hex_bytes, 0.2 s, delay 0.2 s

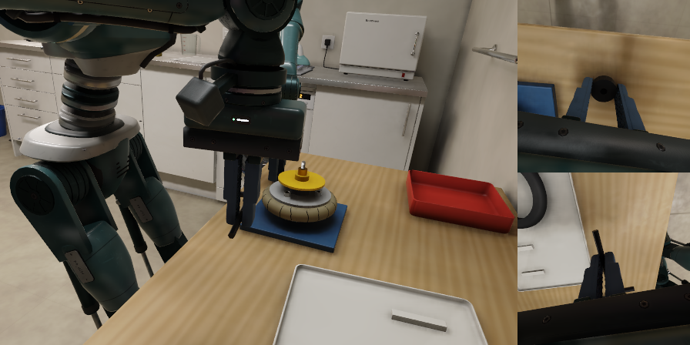R -7 190 343, 0 100 0, -98 0 18, 6. L 66 346 832, -1 100 0, 47 0 88, 31. Base. Camera 371, 2 38 92, 100 -6 0

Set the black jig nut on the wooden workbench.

800800800800800800FF88037FE806800800800FFF800800800
